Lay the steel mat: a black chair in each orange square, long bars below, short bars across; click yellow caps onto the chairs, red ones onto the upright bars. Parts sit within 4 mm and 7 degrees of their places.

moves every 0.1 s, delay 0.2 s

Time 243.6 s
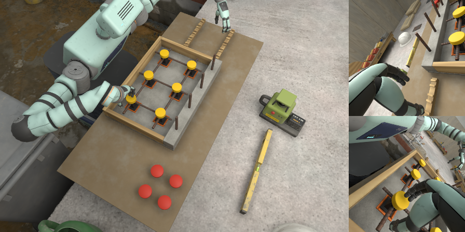C561 R452727395499600497547503588055t513506605i518573605m503573606e378690344 L560713491500600500455500589054t513494604i517427605m504427605e505690566

hold
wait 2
R499499499
R498499499 L499498499
hold
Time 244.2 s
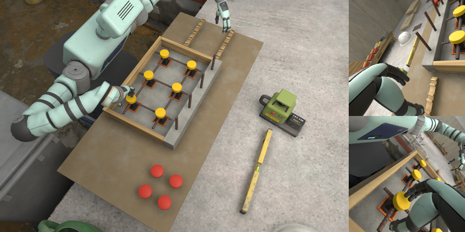C561 R452727395498600497547503588055t513506605i518573605m503573606e378690344 L560713491500600500455500589054t513494604i517427605m504427605e505689566

hold
R499499500
hold
R499500500
R499503500
R499506500
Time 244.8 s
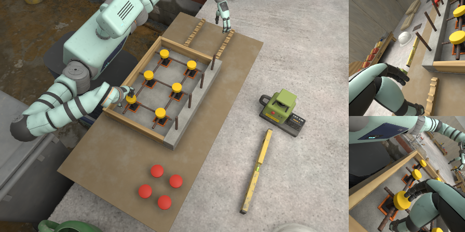C561 R452727394498600498547503588055t513506605i518573605m503573606e377690344 L560713491500600500455500589054t513494604i517427605m504427605e506689566

R499509500
R499510501
R499511500
R499512499
